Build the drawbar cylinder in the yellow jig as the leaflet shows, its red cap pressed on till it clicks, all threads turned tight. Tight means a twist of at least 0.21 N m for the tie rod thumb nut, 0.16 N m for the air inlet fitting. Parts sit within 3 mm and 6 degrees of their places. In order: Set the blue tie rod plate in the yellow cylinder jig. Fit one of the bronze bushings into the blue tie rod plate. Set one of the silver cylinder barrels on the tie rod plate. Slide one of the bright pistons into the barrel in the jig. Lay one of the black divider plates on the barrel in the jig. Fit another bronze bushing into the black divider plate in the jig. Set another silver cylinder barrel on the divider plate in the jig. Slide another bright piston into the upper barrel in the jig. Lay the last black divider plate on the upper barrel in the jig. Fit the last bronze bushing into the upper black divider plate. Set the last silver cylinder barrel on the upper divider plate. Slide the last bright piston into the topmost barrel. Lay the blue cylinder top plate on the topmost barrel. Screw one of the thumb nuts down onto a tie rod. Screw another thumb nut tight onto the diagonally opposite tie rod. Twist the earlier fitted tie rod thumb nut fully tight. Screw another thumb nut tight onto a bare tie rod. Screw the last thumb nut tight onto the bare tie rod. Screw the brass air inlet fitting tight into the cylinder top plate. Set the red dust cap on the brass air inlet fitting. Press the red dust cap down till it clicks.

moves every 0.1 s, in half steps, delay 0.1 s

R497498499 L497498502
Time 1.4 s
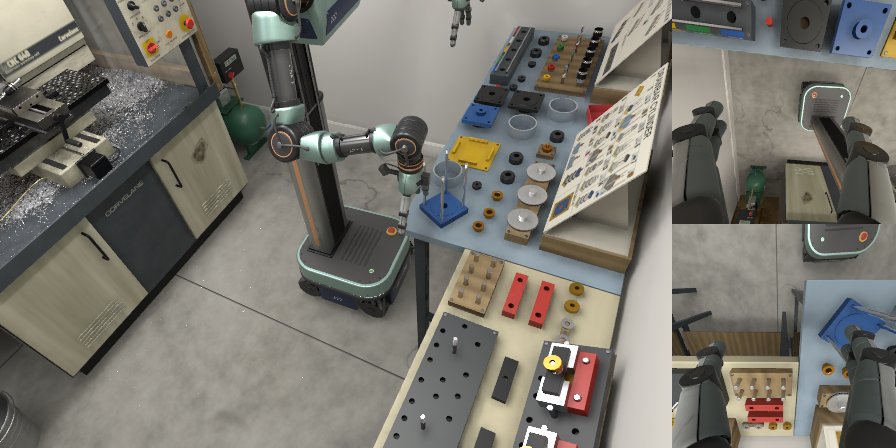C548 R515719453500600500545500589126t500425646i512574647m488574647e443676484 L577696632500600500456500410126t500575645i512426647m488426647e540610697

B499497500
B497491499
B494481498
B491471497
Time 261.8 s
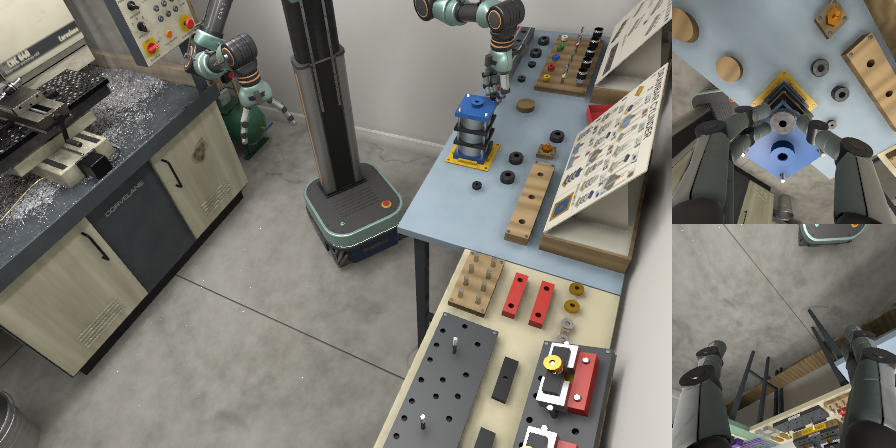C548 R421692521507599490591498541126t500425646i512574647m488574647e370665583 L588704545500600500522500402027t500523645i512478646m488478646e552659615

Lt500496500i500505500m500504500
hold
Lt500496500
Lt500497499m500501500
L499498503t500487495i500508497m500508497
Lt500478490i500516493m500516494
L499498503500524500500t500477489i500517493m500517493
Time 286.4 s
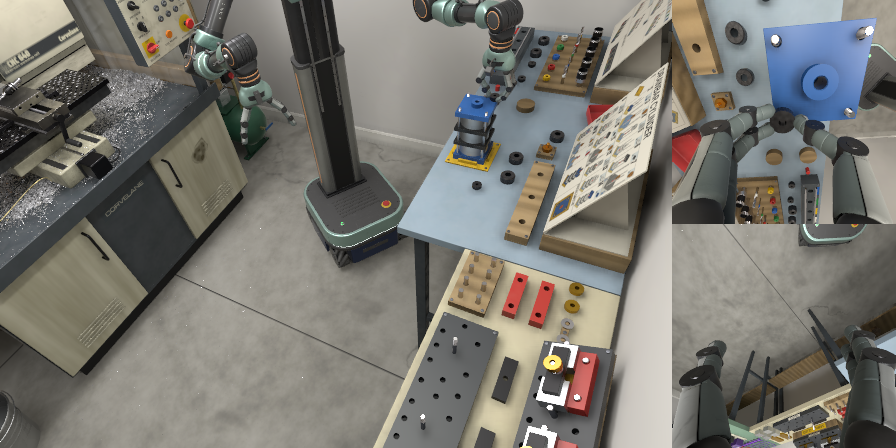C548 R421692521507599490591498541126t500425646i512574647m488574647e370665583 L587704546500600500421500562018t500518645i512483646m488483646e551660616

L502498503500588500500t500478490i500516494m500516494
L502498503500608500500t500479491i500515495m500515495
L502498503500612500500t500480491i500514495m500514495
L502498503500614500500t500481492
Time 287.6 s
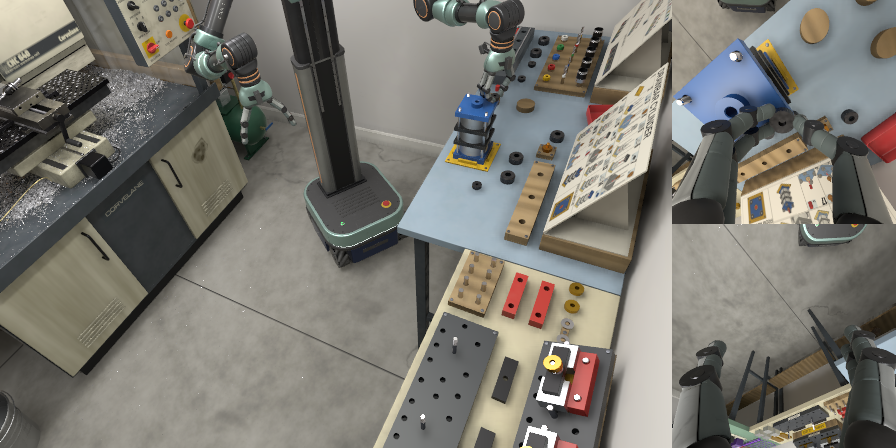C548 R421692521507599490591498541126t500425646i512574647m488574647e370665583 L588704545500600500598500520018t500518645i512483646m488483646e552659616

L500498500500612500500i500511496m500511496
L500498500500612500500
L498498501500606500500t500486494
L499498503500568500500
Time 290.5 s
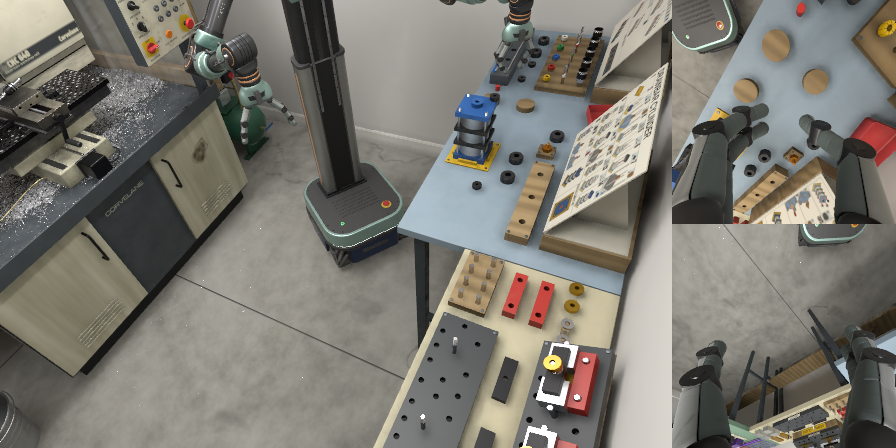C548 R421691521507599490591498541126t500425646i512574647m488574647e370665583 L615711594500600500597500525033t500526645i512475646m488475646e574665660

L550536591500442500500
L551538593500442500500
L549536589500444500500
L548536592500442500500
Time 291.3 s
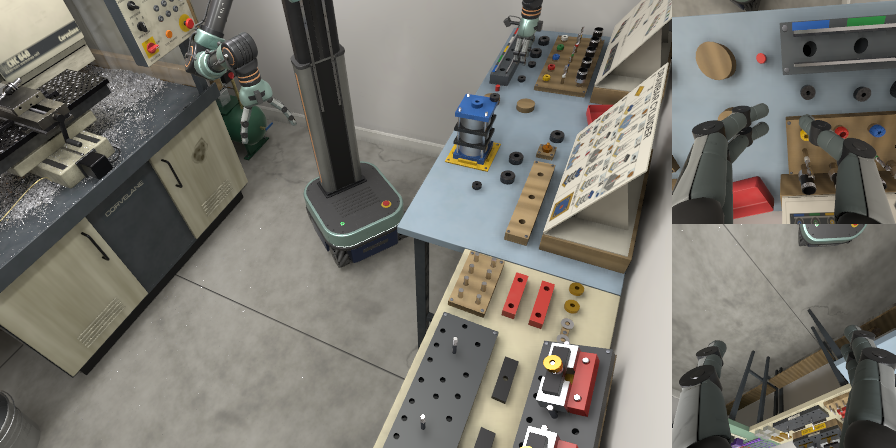C548 R421691521507599490591498541126t500425646i512574647m488574647e370665583 L636728631500600500547500588033t500526645i512475646m488475646e583651687

L524552548499470498500
L511552526500484500500
L503540510
L499524503
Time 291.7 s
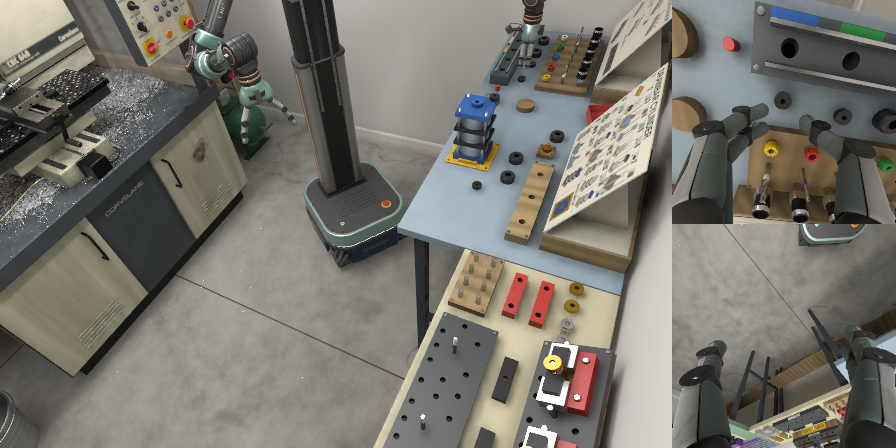C548 R421691521507599490591498541126t500425646i512574647m488574647e370665583 L638738636500600500538500593033t500526645i512475646m488475646e581654685

hold
hold
hold
hold
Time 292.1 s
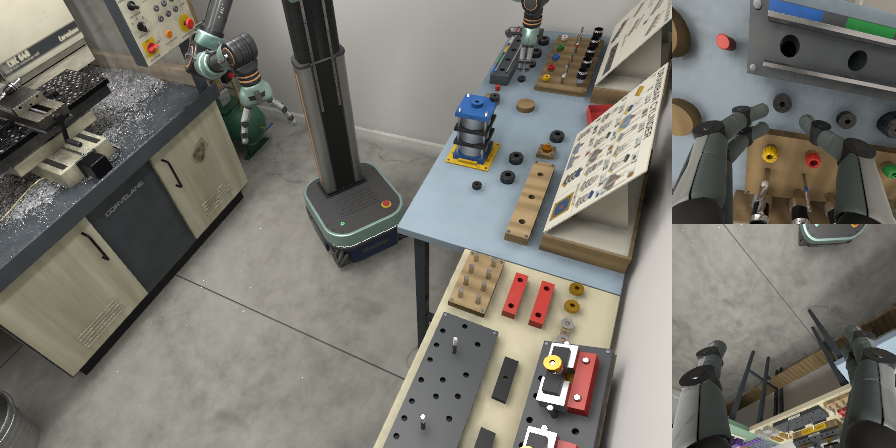C548 R421691521507599490591498541126t500425646i512574647m488574647e370665583 L638739636500600500538500593033t500526645i512475646m488475646e581655685

hold
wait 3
L496498500
hold
hold
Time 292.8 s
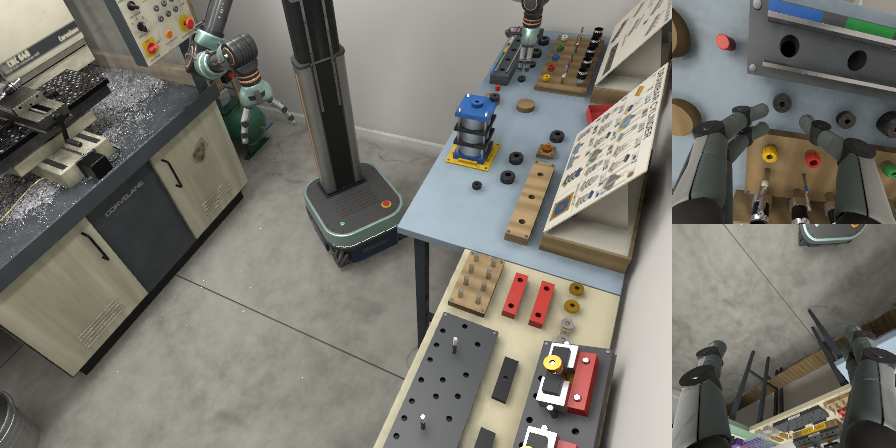C548 R421691521507599490591498541126t500425646i512574647m488574647e370665583 L638739636500600500538500593033t500526645i512475646m488475646e581655685

hold
L496512500500498500500t500502500i500498500m500498500
L494528501
L496542500t500502500
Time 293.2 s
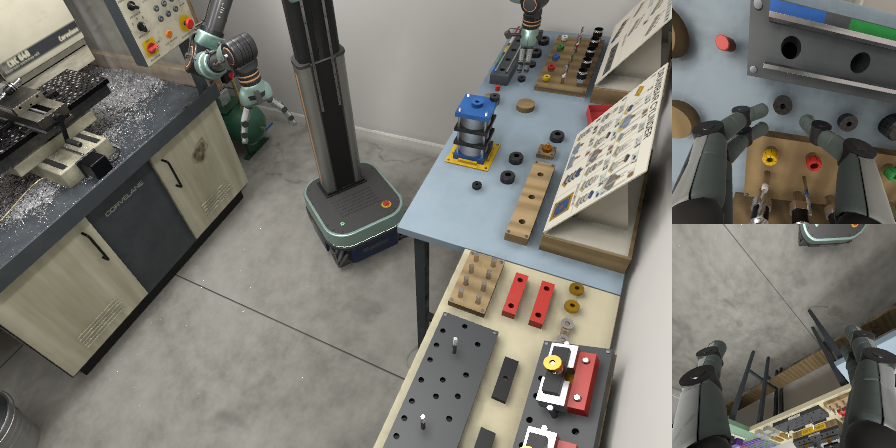C548 R421691521507599490591498541126t500425646i512574647m488574647e370665583 L638742636500600500537500593036t500527645i512474646m488474646e580656683

L497548499i500499500
L497540499
L498526501
hold
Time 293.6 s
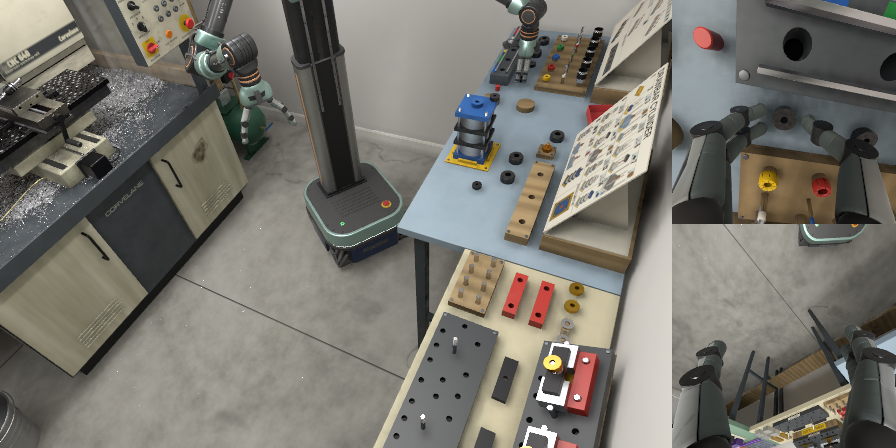C548 R421691521507599490591498541126t500425646i512574647m488574647e370665583 L637751635500600500537500593037t500528645i512473646m488473646e577661677

hold
hold
Lt500496500i500505500m500505500
L498500501
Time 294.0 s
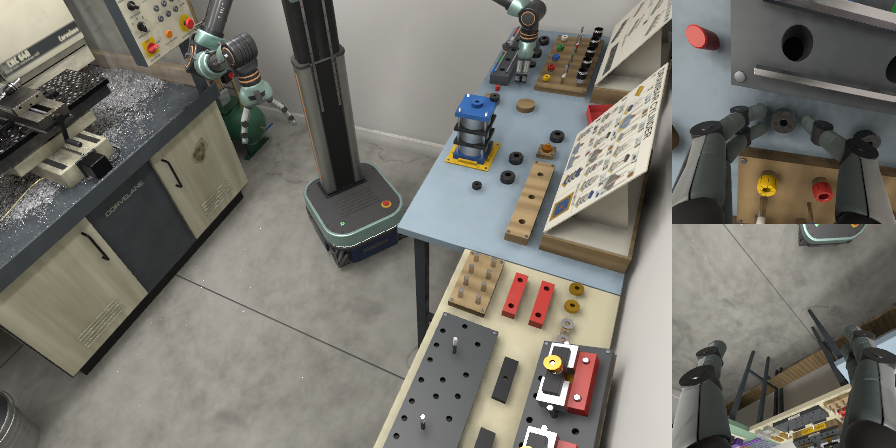C548 R421691521507599490591498541126t500425646i512574647m488574647e370665583 L637751635500600500537500593036t500527645i512474646m488474646e577661677

Lt500496500i500505500
L498498501t500496500i500505500m500504500
Lt500496500i500505500m500504500
Lt500496500i500505500m500504500
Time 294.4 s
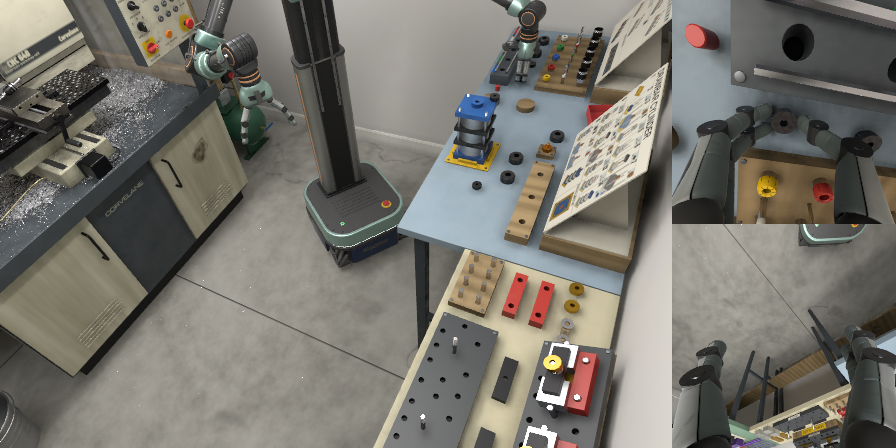C548 R421691521507599490591498541126t500425646i512574647m488574647e370665583 L637751635500600500537500593024t500522645i512481646m488480646e577661677

Lt500496500i500505500m500504500
Lt500501500i500505500m500505500
Lt500498499i500501499m500501499
Lt500493498i500503499m500503499
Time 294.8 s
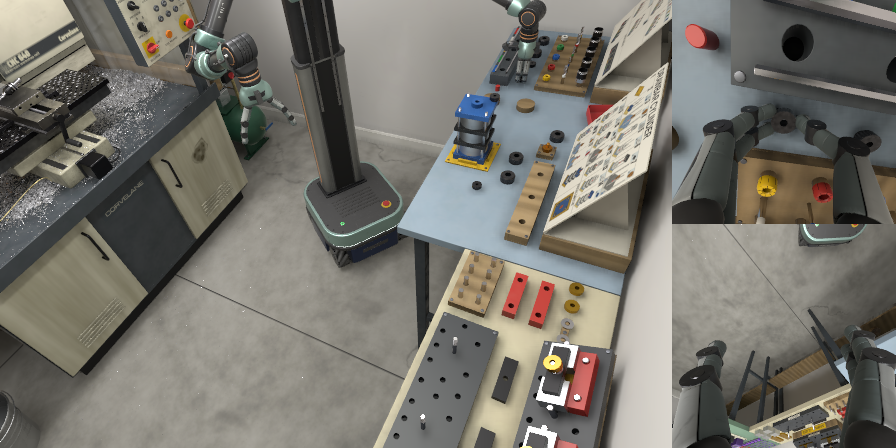C548 R421691521507599490591498541126t500425646i512574647m488574647e370665583 L637751635500600500537500593021t500522646i512484647m488483647e577661677

Lt500488496i500506498m500505498
Li500508497m500507497
L498488501t500490497i500509497m500508498
L497472499t500490497
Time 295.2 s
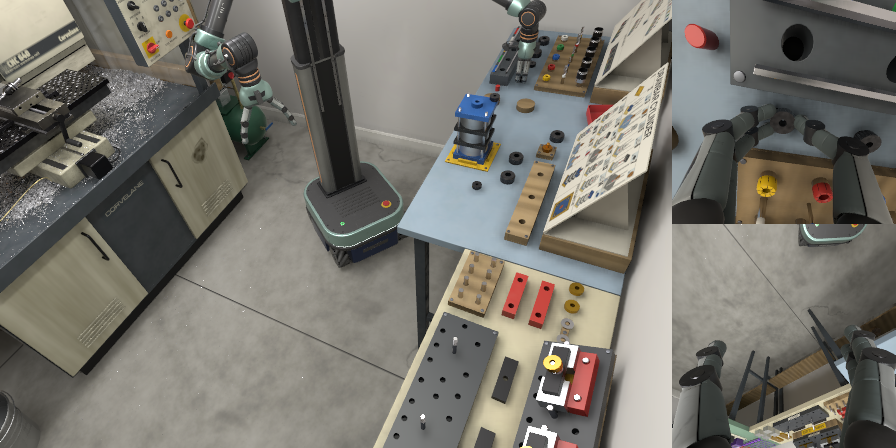C548 R421691521507599490591498541126t500425646i512574647m488574647e370665583 L637750635500600500537500593019t500519645i512483646m488483646e577661678

L492452495500494500500m500508498
L487436487500484500500
L473436470500470500500
L457446451500456500500
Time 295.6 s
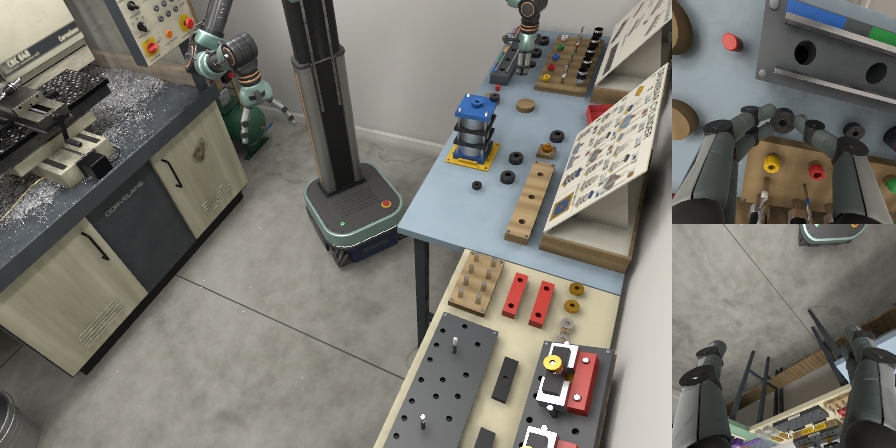C548 R421691521507599490591498541126t500425646i512574647m488574647e370665583 L635739632500600500526500597019t500519645i512484646m488483647e579657684

L445456440500444500500
L439456429500434500500
L437452426498432501500
L437452426498432501500
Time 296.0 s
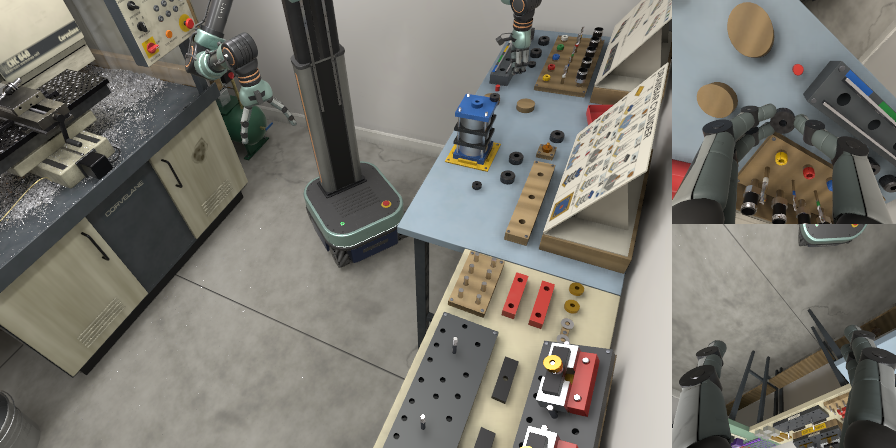C548 R421692521507599490591498541126t500425646i512574647m488574647e370665583 L621729616500600500476500597019t500519645i512484646m488483647e578659682

L437452426500430500500
L435452427500430500500
L435452427500430500500
L438454428500432500500
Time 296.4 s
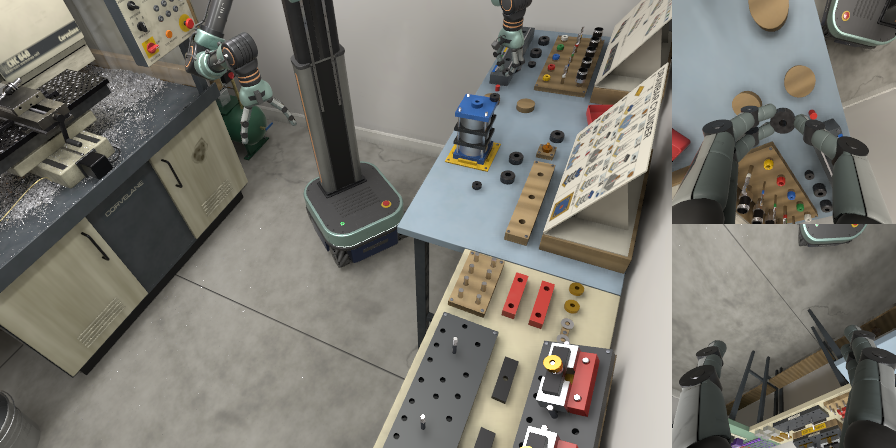C548 R421691521507599490591498541126t500425646i512574647m488574647e370665583 L609720601500600500436500577019t500519645i512484646m488483647e572666672

L438454428500432500500
L438454428500432500500
L440456431497436499500
L448460440497442499500
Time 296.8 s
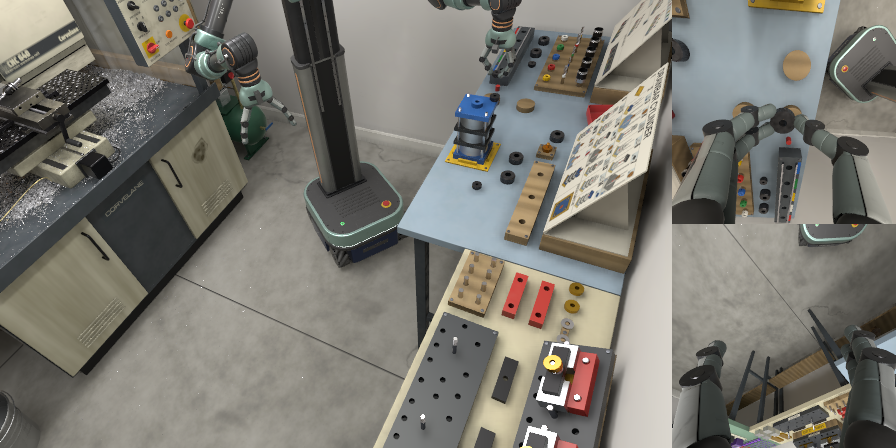C548 R421692521507599490591498541126t500425646i512574647m488574647e370665583 L595710584501600499406501533019t500519645i512484646m488483647e564672656

L452464447495448499500
L457468456490456499500
L463472462487460498500
L466472462485460498500
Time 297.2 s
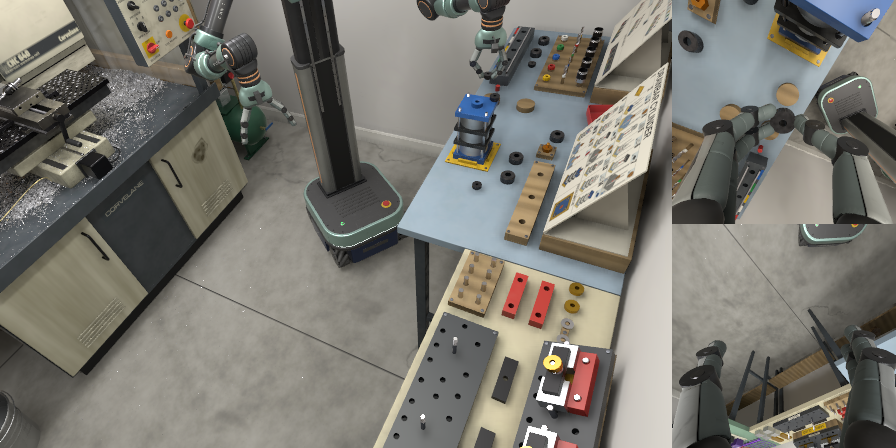C548 R421692521507599490591498541126t500425646i512574647m488574647e370665583 L588704575503600494400503504019t500519645i512484646m488483647e557674647

L465474461485462498500
L462474460487462498500
L462472460488462500500
L462472460488460503500
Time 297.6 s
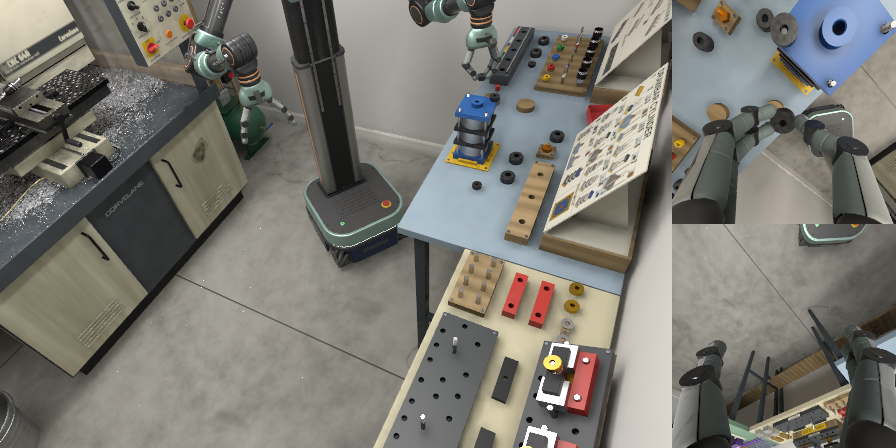C548 R421692521507599490591498541126t500425646i512574647m488574647e370665583 L580699566507599486403503476019t500519645i512484646m488483647e548676640

L459472455489456504500
L454474446491450505500
L449478442495446508500
L449484442497448511500
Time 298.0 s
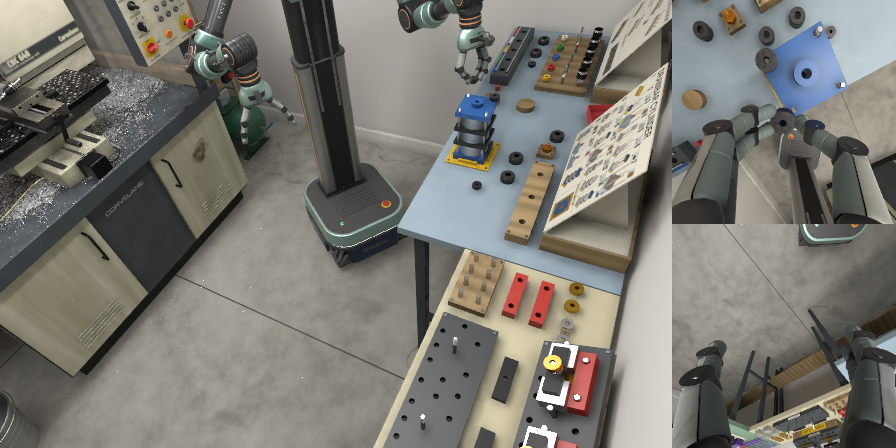C548 R421692521507599490591498541126t500425646i512574647m488574647e370665583 L569693553508598483421496439019t500519645i512484646m488483647e537675629

L453492444502450511500
L457496449506452510500
L463500454509456511500
L468506463509464511500
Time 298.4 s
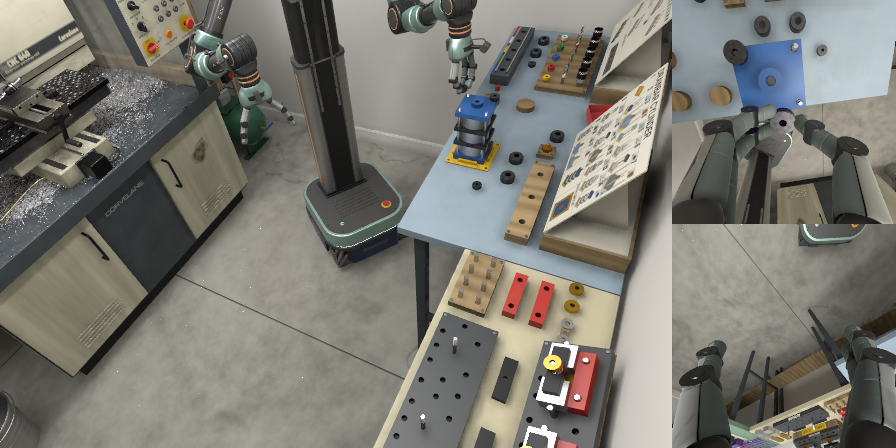C548 R421692521507599490591498541126t500425646i512574647m488574647e370665583 L561693543506599489443494418019t500519645i512484646m488483647e530668616

L478514476512474509500
L490524487514486508500
L498524497513494506500
hold
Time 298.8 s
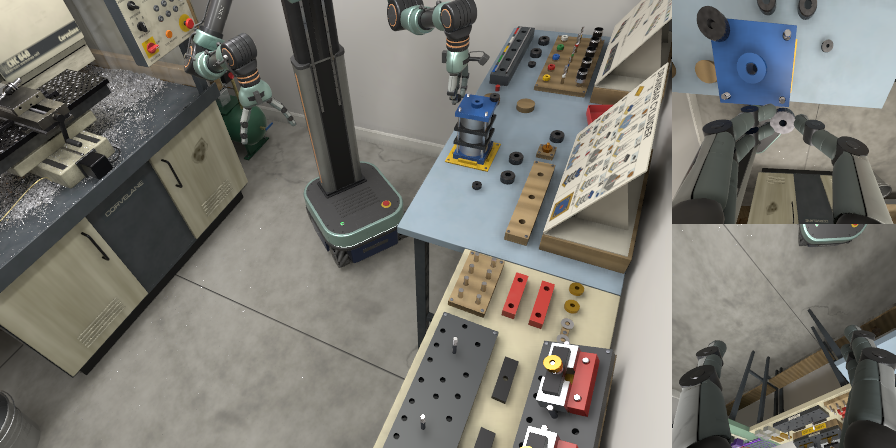C548 R421692521507599490591498541126t500425646i512574647m488574647e370665583 L558698539501600500454500411019t500519645i512484646m488483647e531663611

hold
hold
hold
hold
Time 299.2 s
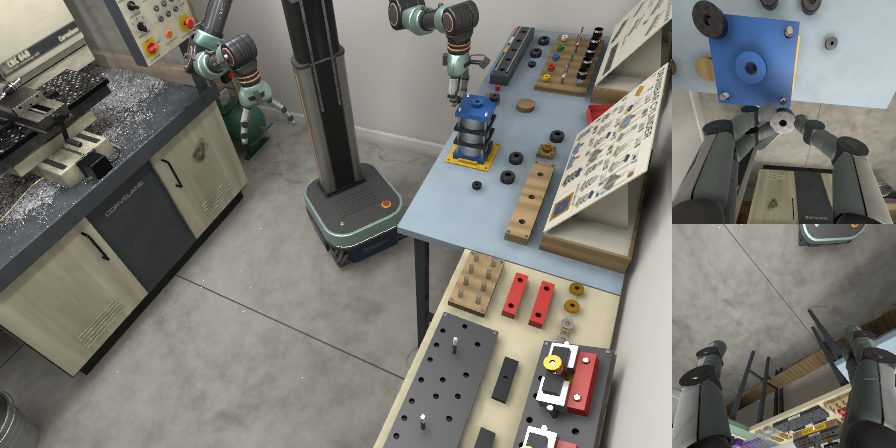C548 R421692521507599490591498541126t500425646i512574647m488574647e369665583 L558698539501600500454500411019t500519645i512484646m488483647e531663611

hold
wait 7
L502500503
hold
hold
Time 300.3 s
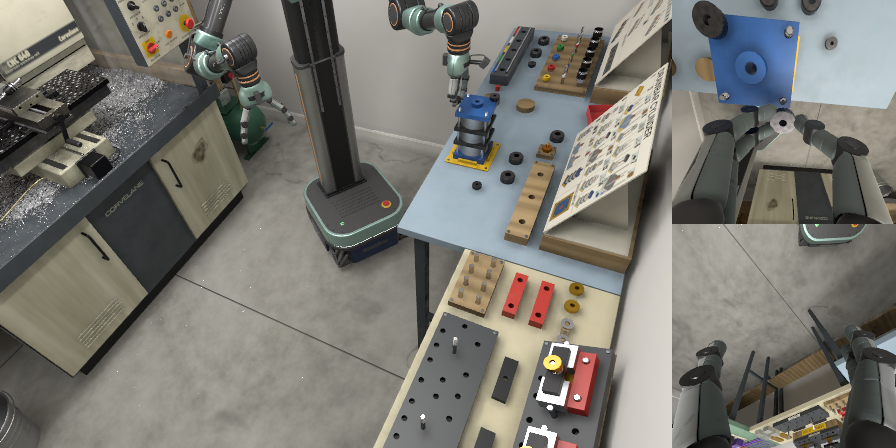C548 R421692521507599490591498541126t500425646i512574647m488574647e370665583 L558698539501600500454500411019t500519645i512484646m488483647e531663611

hold
L511506498
L520514495501500502500
L519516496
L509516499
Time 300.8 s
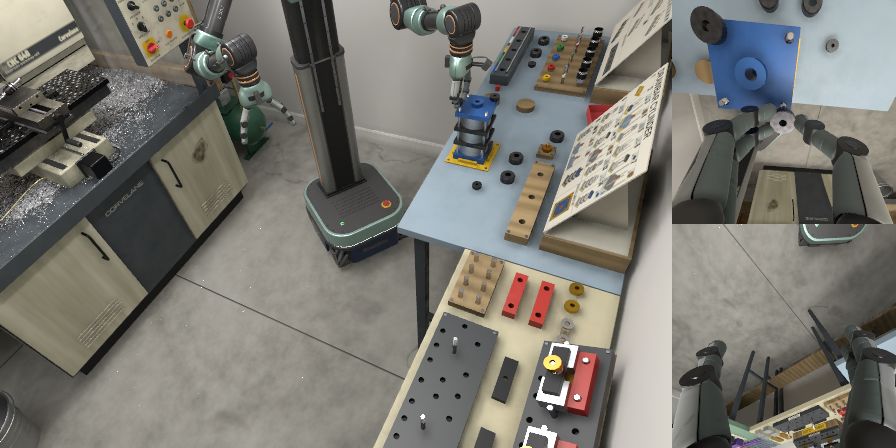C548 R421692521507599490591498541126t500425646i512574647m488574647e370665583 L561701538500600501454500411019t500519645i512484646m488483647e534662610

L504514502
L500512504
hold
L502502503
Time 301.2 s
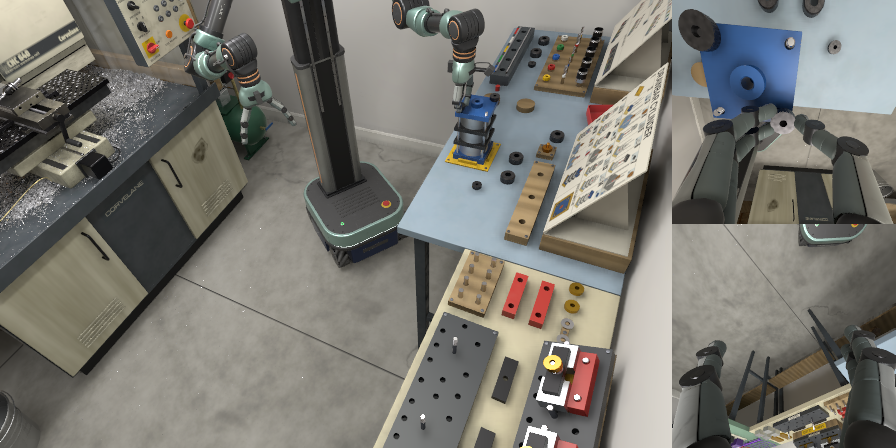C548 R420692521507599490591498541126t500425646i512574647m488574647e370665583 L561703538500600500454500411018t500519645i512484646m488483647e534662611

hold
hold
L502502503500546500500
L500502504500590500500
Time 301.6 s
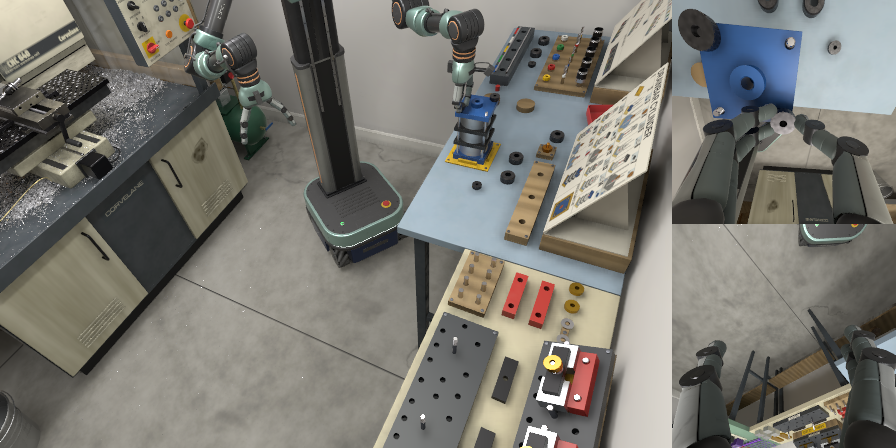C548 R420692521507599490591498541126t500425646i512574647m488574647e370665583 L561703538500600500451500413018t500519645i512484646m488483646e534662611

L500500504500608500500
L500500504500610500500
L500500504498612501500i500507498m500508497
L501500506498610501500
